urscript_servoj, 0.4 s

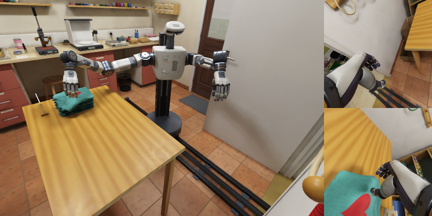R joints 63 69 -14 53 70 -90 -49, 516 -702 138, 5 -15 -99, 96 30 0, 46, tips 15 17 124, 21 77 125, 4 77 125, -13 78 122, -28 79 109. L joints 95 15 -62 53 59 -77 22, 762 104 213, 9 -2 -100, -98 20 -9, 46, tips 15 -16 124, 21 -77 125, 4 -78 125, -13 -78 121, -28 -80 109. Torso joints 519. Base. Camera 1457 -352 625, -81 18 -55, 19 98 5
servoj([1.0946, 1.2116, -0.2368, 0.9243, 1.2298, -1.5690, -0.8588]) # right
rq_move(133) # right
set_thumb([0.015, 0.017, 0.124]) # right
set_index([0.021, 0.077, 0.125]) # right
set_middle([0.004, 0.077, 0.125]) # right
set_ring([-0.013, 0.078, 0.122]) # right
set_little([-0.028, 0.079, 0.109]) # right
servoj([1.6640, 0.2617, -1.0813, 0.9205, 1.0348, -1.3497, 0.3858]) # left
rq_move(132) # left
set_thumb([0.015, -0.016, 0.124]) # left
set_index([0.021, -0.077, 0.125]) # left
set_middle([0.004, -0.078, 0.125]) # left
set_ring([-0.013, -0.078, 0.121]) # left
set_little([-0.028, -0.080, 0.109]) # left
set_torso([0.519])
set_base([0.000, 0.000, 0.0000])

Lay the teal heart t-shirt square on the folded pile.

servoj([0.9903, 1.2894, -0.1768, 0.9454, 1.2879, -1.5545, -0.8481]) # right
set_index([0.021, 0.078, 0.126]) # right
set_middle([0.004, 0.078, 0.125]) # right
set_ring([-0.012, 0.078, 0.121]) # right
rq_move(131) # left
set_index([0.021, -0.078, 0.126]) # left
set_ring([-0.012, -0.077, 0.121]) # left
set_base([0.000, 0.000, 0.0405])
